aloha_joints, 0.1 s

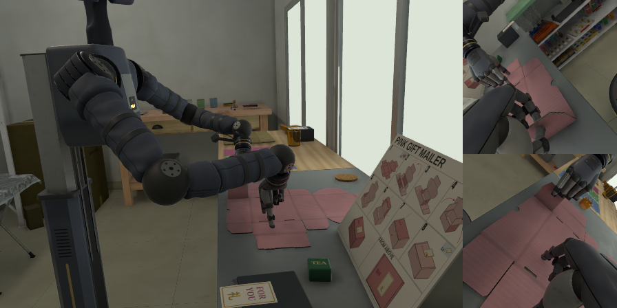R joints 40 33 -51 83 83 -73 -64, 501 -124 26, 0 0 -100, -8 100 0, 64, tips 15 -8 124, 15 99 126, 6 43 73, -10 41 63, -21 40 57. L joints 45 45 -67 100 92 -56 -56, 437 103 44, 0 -8 -100, 7 99 -8, 0, tips 18 -38 107, 20 -52 106, 6 -45 63, -10 -42 56, -22 -42 51. Torso joints 739. Base. Camera 380 -1100 442, 3 97 -22, 100 -4 -6
[0.787, 0.792, -1.176, 1.743, 1.609, -0.982, -0.982, 0.00, 0.018, -0.038, 0.107, 0.020, -0.052, 0.106, 0.006, -0.045, 0.063, -0.010, -0.042, 0.056, -0.022, -0.042, 0.051, 0.701, 0.581, -0.882, 1.457, 1.442, -1.272, -1.120, 0.67, 0.015, -0.008, 0.124, 0.015, 0.099, 0.126, 0.006, 0.043, 0.073, -0.010, 0.041, 0.063, -0.021, 0.040, 0.057, 0.739, 0.000, 0.000, 0.000]

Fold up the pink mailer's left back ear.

[0.782, 0.799, -1.176, 1.755, 1.603, -0.976, -0.973, 0.00, 0.020, -0.054, 0.096, 0.022, -0.041, 0.099, 0.006, -0.045, 0.063, -0.010, -0.042, 0.056, -0.022, -0.042, 0.051, 0.701, 0.576, -0.884, 1.456, 1.439, -1.270, -1.118, 0.67, 0.015, -0.008, 0.125, 0.015, 0.101, 0.125, 0.006, 0.043, 0.074, -0.010, 0.041, 0.065, -0.021, 0.040, 0.058, 0.739, 0.000, 0.000, 0.000]
